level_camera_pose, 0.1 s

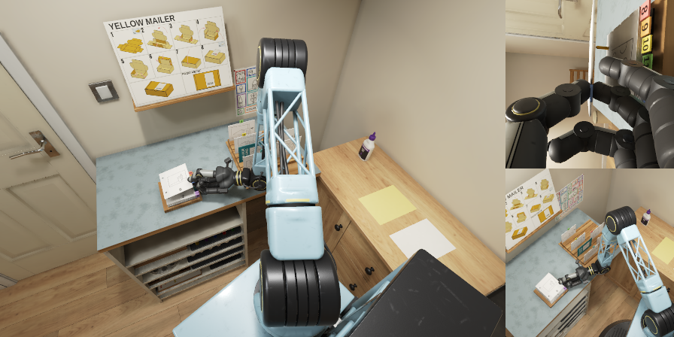R -243 803 629, -98 16 6, 17 98 7, 0, tips 0 -9 174, 30 19 178, 0 10 175, -30 -25 119. Camera 906, 0 76 65, 100 0 0
R439701407402516506517598507000t500500500i500500500m500500500r500500500

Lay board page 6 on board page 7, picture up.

R439703407402518506518598507000t500515493m500479489
